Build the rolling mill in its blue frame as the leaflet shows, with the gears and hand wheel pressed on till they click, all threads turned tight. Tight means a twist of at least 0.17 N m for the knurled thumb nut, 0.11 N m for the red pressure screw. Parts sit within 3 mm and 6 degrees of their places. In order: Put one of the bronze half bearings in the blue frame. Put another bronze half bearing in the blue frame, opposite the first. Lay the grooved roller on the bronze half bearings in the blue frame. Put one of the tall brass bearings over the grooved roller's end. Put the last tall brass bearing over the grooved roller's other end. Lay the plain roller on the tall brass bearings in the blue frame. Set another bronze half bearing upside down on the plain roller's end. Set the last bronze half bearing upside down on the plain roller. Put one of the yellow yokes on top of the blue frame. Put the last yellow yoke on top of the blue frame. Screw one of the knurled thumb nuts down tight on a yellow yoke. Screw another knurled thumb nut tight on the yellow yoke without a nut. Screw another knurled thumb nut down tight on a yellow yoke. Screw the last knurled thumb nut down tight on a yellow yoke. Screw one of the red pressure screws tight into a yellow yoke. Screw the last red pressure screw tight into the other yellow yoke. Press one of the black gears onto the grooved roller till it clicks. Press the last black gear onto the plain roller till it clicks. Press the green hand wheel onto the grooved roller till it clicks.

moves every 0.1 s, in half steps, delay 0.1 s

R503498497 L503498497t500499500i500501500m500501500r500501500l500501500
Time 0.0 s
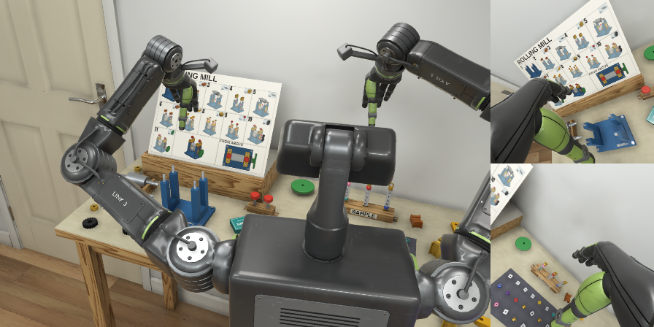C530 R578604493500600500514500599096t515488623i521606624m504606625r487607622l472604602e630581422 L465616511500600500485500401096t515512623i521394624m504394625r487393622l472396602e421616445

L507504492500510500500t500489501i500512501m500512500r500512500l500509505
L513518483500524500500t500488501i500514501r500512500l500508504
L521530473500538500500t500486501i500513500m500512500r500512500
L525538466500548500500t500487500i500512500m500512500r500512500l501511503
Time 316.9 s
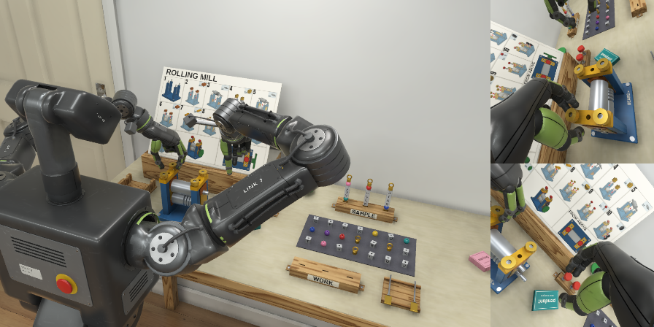C530 R492650506500600499509501600034t514522625i523571625m506571626r490541566l478539560e536594419 L448663526501600500402501483029t514474624i524430626m505428626r490459566l479461559e349637519

L525498564i500501500
L480502573
L439502544t491496499i500498500
L438502492t487490499e441502489
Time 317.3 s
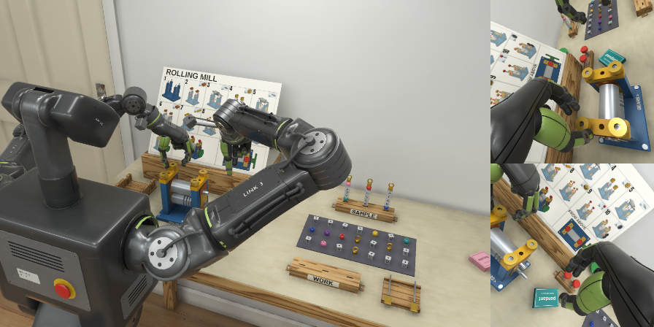C530 R492650504500600500509500600034t514522625i523571625m506571626r490541566l478539560e536594419 L450662534500600500401500483032t520480625i524433625m506432625r490459566l479461559e356637520

L471500431t497496500e461490492
L518496420t500499500e506490502
L555498450i501514499
L556496502
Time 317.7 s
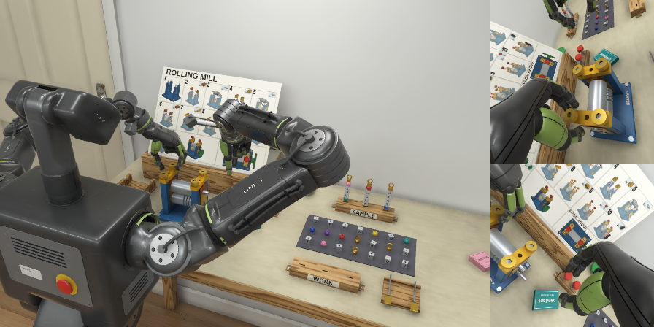C530 R492650506500600499509501600034t514522625i523571625m506571626r490541566l478539560e536594419 L448663525501600500401501483030t515474624i524430625m506428626r490459566l479461559e349637519

L525498564i500501500
L480502573
L439502544t490497500
L437502494t486491499
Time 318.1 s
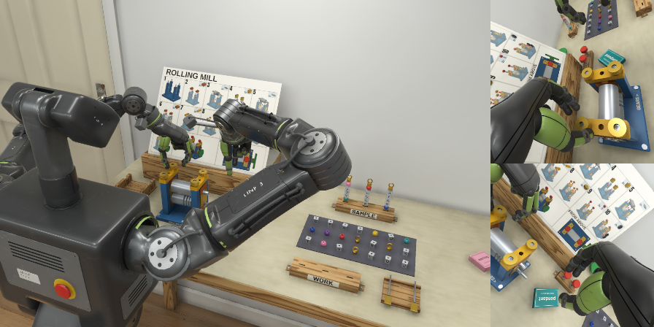C530 R492650504500600500509500600034t514522625i523571625m506571626r490541566l478539560e536594419 L450663534500600500401500483032t521479625i524433625m506432625r490459566l479461559e356637520

L470500433
L516498419t500499500e508488502
L555498448i501514498e553486510
L556498500499504502500m501508498
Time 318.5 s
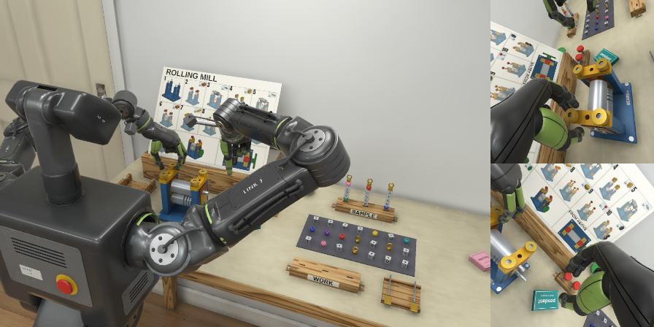C530 R492650506500600499509501600034t514522625i523571625m506571626r490541566l478539560e536594419 L448663525501600500402501483030t514474624i524430626m506428626r490459566l479461559e349637519

L527498564i500501500
L491504564
L468502517m500500501
L469502486t486491499i500499500
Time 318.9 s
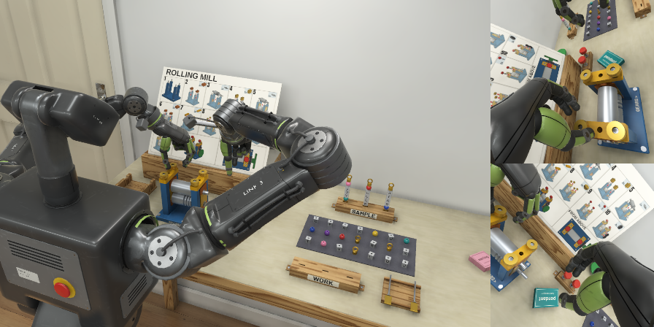C530 R492650504500600500509500600034t514522625i523571625m506571626r490541566l478539560e536593419 L452663532500600500401500483034t524482625i524433625m506433625r490459566l479461559e357637520

L485500481t492492498
Lt498498499
Lt501501500
hold
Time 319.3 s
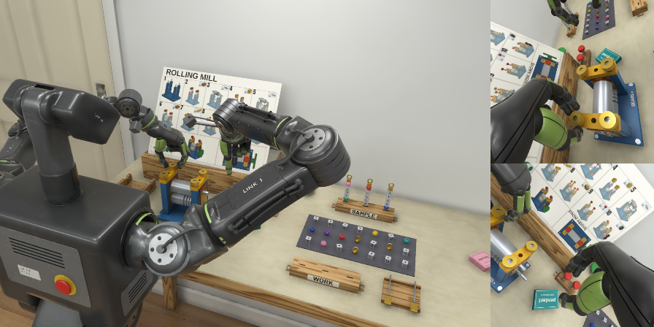C530 R492650505500600499509500600034t514522625i523571625m506571626r490541566l478539560e536593419 L449663530501600500401501484025t513473624i524432625m506432626r490459566l479461559e352637519

hold
hold
L496498499
L496498499
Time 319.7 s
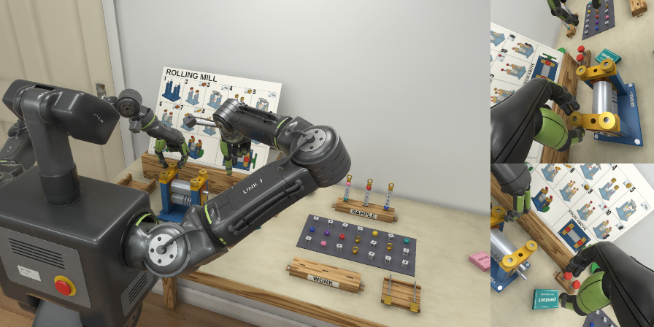C530 R492650505500600500509500600034t514522625i523571625m506571626r490541566l478539560e536593419 L449663530501600500401501484027t515474624i524432625m506432626r490459566l479461559e352637519

hold
hold
L478496516
L462496524502500501500
L472498481
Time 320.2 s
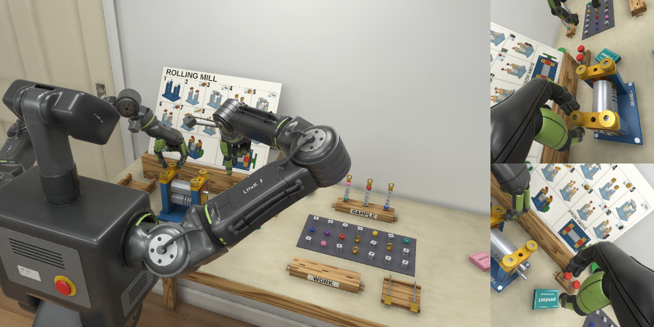C530 R492650505500600500509500600034t514522625i523571625m506571626r490541566l478539560e536593419 L447663531501600500401501484028t515474624i524431625m506432626r490459566l479461559e351637519

L496500436i498509499
L534500443i498514498
L559500476i498512498m501509497e561492512
L542498540i500501500m501506498e548496508
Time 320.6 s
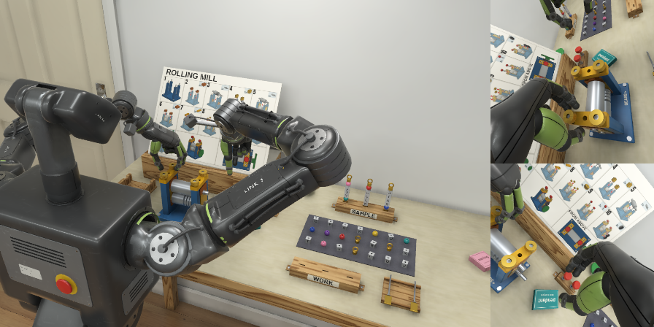C530 R492650506500600499509501600034t514522625i523571625m506571626r490541566l478539560e536593419 L448663525501600501401501483030t515474624i524432625m505428627r490459566l479461559e351637519

L505498575m501501499e514500502
L457500558i501497501
L431500521t487492499m500499500
L452502458t494494499
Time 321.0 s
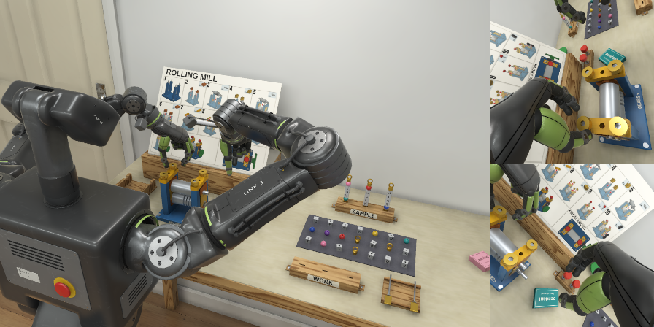C530 R492650504500600500509500600034t514522625i523571625m506571626r490541566l478539560e536593419 L450663534500600501401500483031t519479625i524433625m506433625r490459566l479461559e354637520

L492498421t499498500
L538500430i500510498
L562500468t501501500i499513497m501505499
L542496535i500503499m501506499
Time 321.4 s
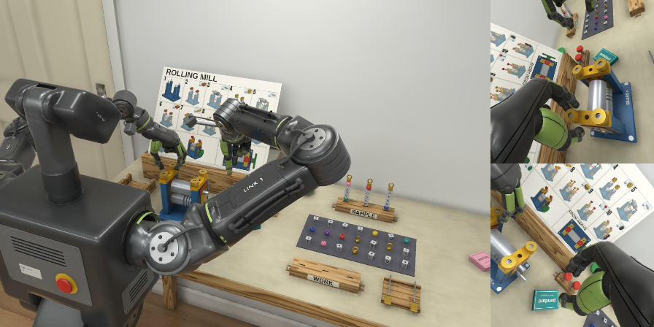C530 R492650506500600499509501600034t514522625i523571625m506571626r490541566l478539560e536593419 L448663525501600501401501483030t514474624i524430626m506427626r490459566l479461559e351637519

L504498576i500500501m500501500
L457502560t497499500i500498501e468502495
L429502522e434502489
L452502458t493494499e445498490
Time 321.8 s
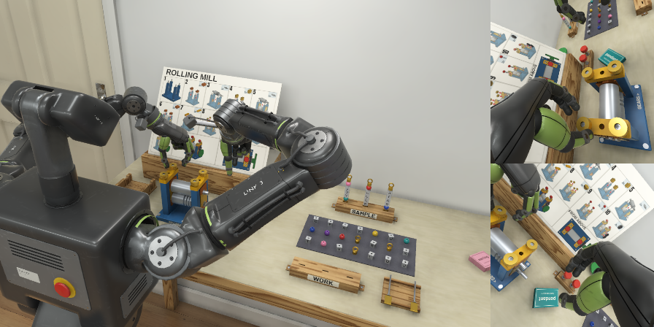C530 R492650504500600500509500600034t514522625i523571625m506571626r490541566l478539560e536593419 L450663534500600501401500483032t520480625i524433625m506432625r490459566l479461559e354637520

Re499504498 L492500421t499498500e484498497
L538498428i501510499
L564498469i500515498
L544498534i500504499m502507498
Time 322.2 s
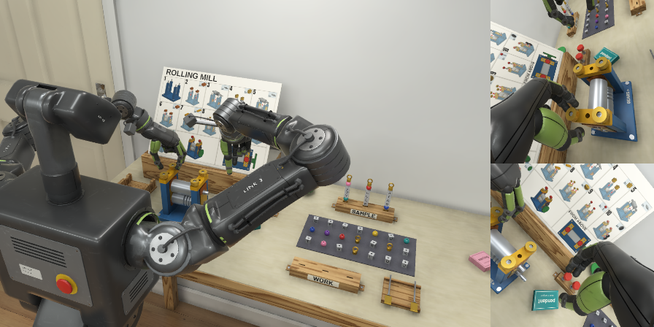C530 R492650506500600499509501600034t514522625i523571625m506571626r490541566l478539560e536593419 L448663526501600501401501483031t514474624i524429626m505427627r490459566l479461559e350637519

L505498575i500499500m501502500
L457500560
L428502524m500499500
R494500505 L450500466t486494498
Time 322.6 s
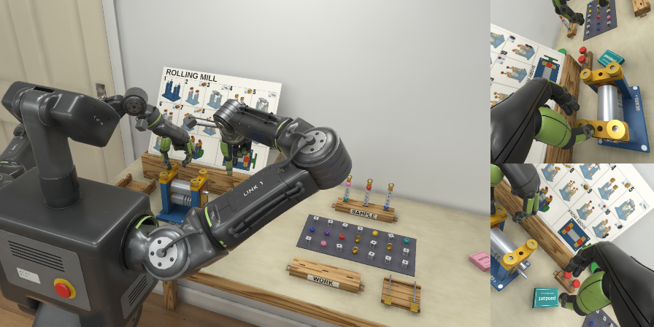C530 R493650504500600500509500600034t514522625i523571625m506571626r490541566l478539560e535593419 L450663533500600501401500484031t525479625i524432625m507433625r490459566l479461559e354637520

L492500422t497498499
L538500430t501500500i501511499e529490507
L565498463i500516498m501500500
L556494502t501501500i499513498m502496502
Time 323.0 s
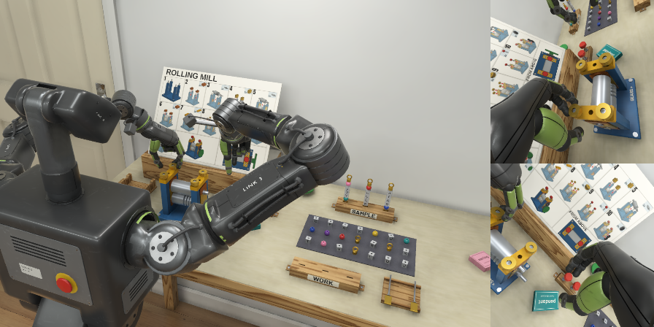C530 R492651507500600499509501600034t514522625i523571625m506571626r490541566l478539560e536593419 L446664530500600503402501480028t514474624i524425626m503436624r490459566l479461559e350637519

L517494549i500504499m502496502
L465496554t498495499i500498500
L434500524t491490499i500496501m501500500
L450502464
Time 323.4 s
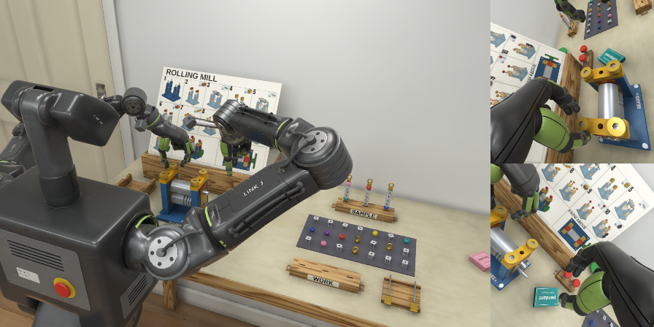C530 R492650503500600500509500600034t514522625i523571625m506571626r490541566l478539560e536593419 L450663533500600501401500484030t518479625i524435625m506432626r490459566l479461559e354637519

L489500424t499498500
L535500431t500501500i501510499
L565498463t501501500i500515498m501500500e563490513
L551496511i500510498m503502499
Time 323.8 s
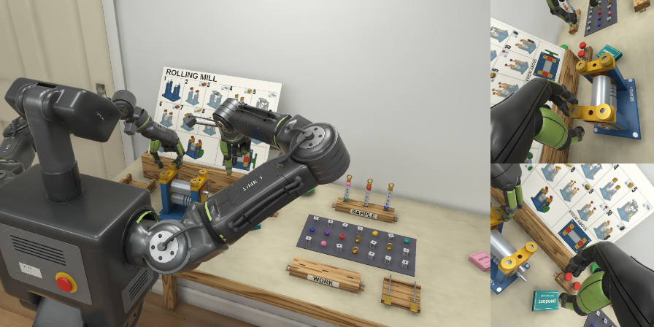C530 R492651507500600499509501600034t514522625i523571625m506571626r490541566l478539560e536593419 L447663529501600502402501481030t514473624i524426626m503430626r490459566l479461559e350637519

L509494567i500501499
L459500559501500498500
L429502527t490495500i500497501
L450502466t489494499
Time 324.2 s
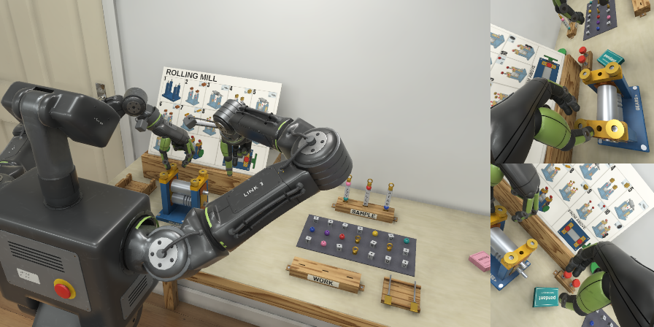C530 R493650504500600500509500600034t514522625i523571625m506571626r490541566l478539560e536593419 L450663532500600501401500484031t523479625i524434625m506432625r490459566l479461559e354637519

L492500422t497498499
L538500430t499500500i501511499
L565496463i500516498m501500501
L555494504i499513498m503495502e553496510
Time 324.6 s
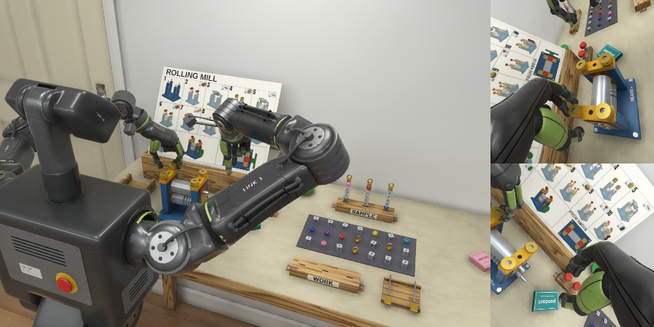C530 R492651507500600499509501600034t514522625i523571625m506571626r490541566l478539560e536593419 L446664530501600503402501480028t514474624i524425627m503436624r490459566l479461559e349637519

L517496553i500503499m502498501e522494504
Re500506506 L485498537i500498500e488502498
L469500499t490491499i500496501
L477500485t491489498
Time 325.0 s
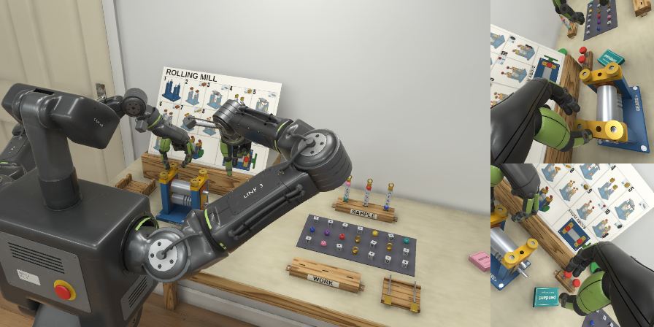C530 R492650503500600500510500600034t514522625i523571625m506571626r490541566l478539560e536594419 L452663531500600501401500484033t521482626i524435625m507432626r490459566l479461559e355637520

L488500490t497494498
Lt501500500
hold
hold
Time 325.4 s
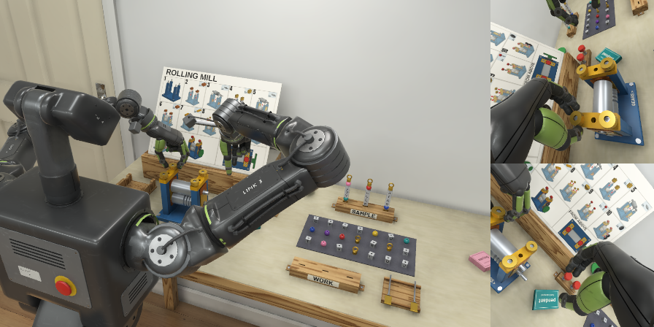C530 R492650505500600499509501600034t514522625i523571625m506571626r490541566l478539560e536594419 L449663530501600501401501484025t513472624i524432626m507432626r490459566l479461559e352637519

hold
L496498499t500495500i500506500m500506500
L495498494
Lt500495500i500507500m500506500
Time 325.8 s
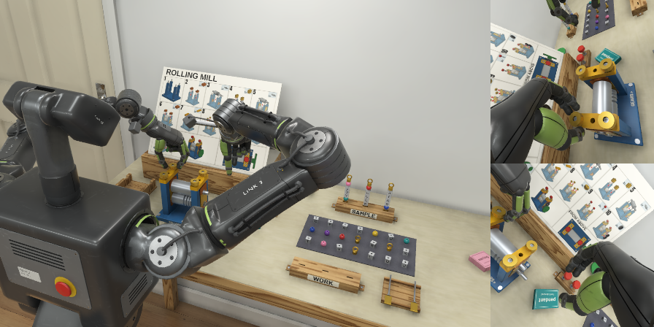C530 R492650505500600500509500600034t514522625i523571625m506571626r490541566l478539560e536594419 L449663529501600501401501484025t515473625i524433626m507433626r490459566l479461559e352637519

Lt500495500i500502499m500501499
L497498497499500502500t501495499i499505499m499505498
L497498497499502502500t502483494i498510496m499511495r500500498l500500498
L496498499500512500500t503472488i497517494m499517492r500500497
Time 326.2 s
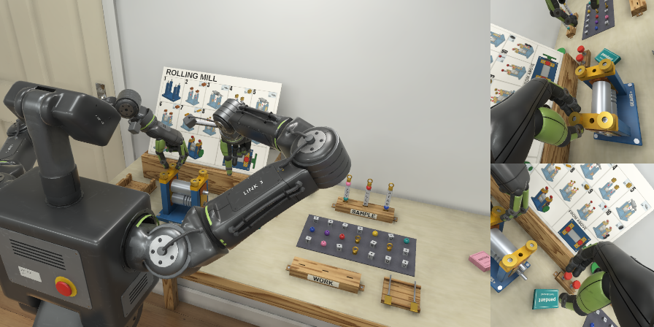C530 R492650505500600500509500600034t514522625i523571625m506571626r490541566l478539560e536594419 L448663529500600501401500484018t515469625i524437626m506434626r490459566l479461559e352637519

L496498499500522500500t504470486i497518493m499519491l501500497
L496496499500528500500t503471487r500500497
L498496499500526500500m500518492r500500497l501500498
L498496499500516500500t499479491i498513495m501514494l500500498
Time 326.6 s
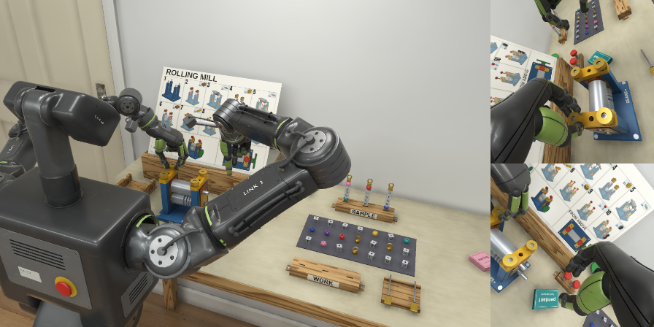C530 R492650505500600500509500600034t514522625i523571625m506571626r490541566l478539560e536594419 L448663529500600501400500497014t517466624i524438625m505436626r490459563l479461556e353638519

Lt498481493i498513496m501512495r500500497l500500498
Lt498479492m500513495l500500498
Lt498475490i498515495m500514494r499499497l500499498
L497496497500502500500t499471487i497517494m500516493l500499498
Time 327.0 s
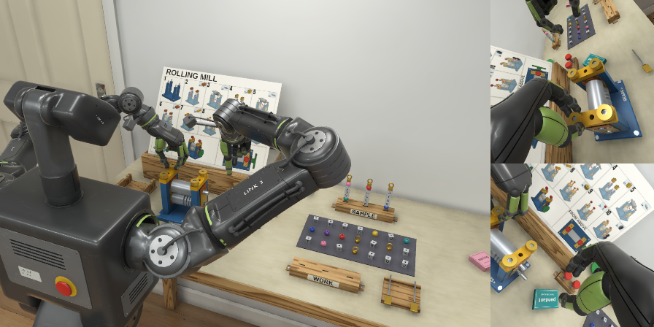C530 R492650505500600500509500600034t514522625i523571625m506571626r490541566l478539560e536594419 L448663529500600501400500504015t517467624i524438626m506437626r491460559l479461554e354639520

L496496501500510500500
L497498503500518500500r500499498l500499499
L497498503500522500500t498471487i497517493
L497496503502522501500
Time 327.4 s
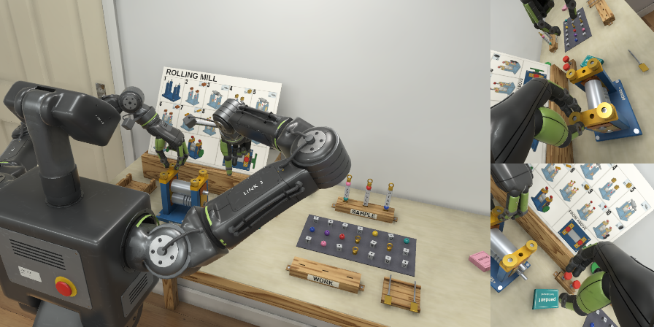C530 R492650505500600500509500600034t514522625i523571625m506571626r490541566l478539560e536594419 L448663529500600500401500511014t518467624i524438626m506437626r490459557l479460552e355639520

L498496501502522501500
L496496501500522500500t495472487r500499499l500499499
hold
L496496499500506500500t492472487i497518493
